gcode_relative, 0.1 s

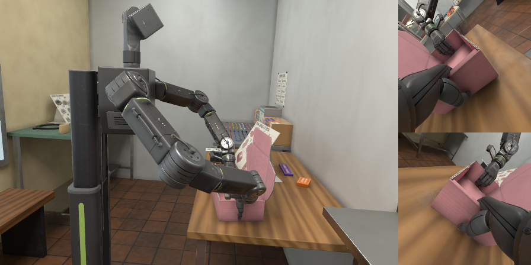R 467 -148 20, 1 7 -100, 3 100 7, 3, tips 14 34 104, 20 49 105, 4 51 104, -10 51 102, -24 52 91. L 465 107 29, 0 -2 -100, -4 100 -2, 7, tips 14 -33 102, 17 -52 104, 4 -53 104, -10 -57 102, -23 -55 92. Base. Camera 234 -1055 503, 8 98 -19, 100 -7 4

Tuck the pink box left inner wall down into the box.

T1 G91 G1 X0.0 Y0.0 Z0.0 A0.0 B0.0 C0.0 S0.0
T2 G91 G1 X-0.1 Y0.3 Z0.3 A0.0 B0.0 C0.0 S0.0
T2 M100 (thumb) 0.1 -1.8 -1.1
T2 M100 (index) 0.1 1.3 -0.5
